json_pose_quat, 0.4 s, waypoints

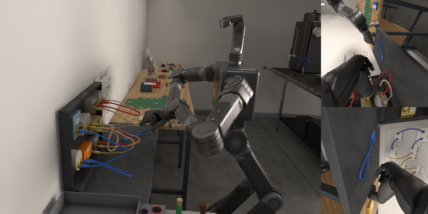R 436 -257 867, 28 -67 -69, 92 39 0, 13, tips 17 27 106, 18 66 108, 7 44 74, -10 40 66, -21 39 60. L 390 99 983, 72 0 -69, -1 100 0, 13, tips 17 -28 106, 17 -67 108, 6 -43 74, -10 -40 66, -21 -39 60. Base. Camera 309 1445 1513, 3 -96 -29, -100 -4 4
{"right": {"position": [0.436, -0.257, 0.867], "rotation": [0.328, 0.510, 0.765, -0.217], "gripper": 0.013, "thumb": [0.017, 0.027, 0.106], "index": [0.018, 0.066, 0.108], "middle": [0.007, 0.044, 0.074], "ring": [-0.010, 0.040, 0.066], "little": [-0.021, 0.039, 0.060]}, "left": {"position": [0.390, 0.099, 0.983], "rotation": [0.391, -0.006, 0.921, 0.000], "gripper": 0.013, "thumb": [0.017, -0.028, 0.106], "index": [0.017, -0.067, 0.108], "middle": [0.006, -0.043, 0.074], "ring": [-0.010, -0.040, 0.066], "little": [-0.021, -0.039, 0.060]}, "base": [0.000, 0.000, 0.000]}

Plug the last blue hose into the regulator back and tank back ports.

{"right": {"position": [0.437, -0.257, 0.841], "rotation": [0.322, 0.469, 0.801, -0.188], "gripper": 0.010, "thumb": [0.017, 0.028, 0.106], "index": [0.018, 0.064, 0.108], "middle": [0.006, 0.044, 0.074], "ring": [-0.009, 0.040, 0.066], "little": [-0.021, 0.039, 0.061]}, "left": {"position": [0.390, 0.100, 0.983], "middle": [0.006, -0.044, 0.075]}}
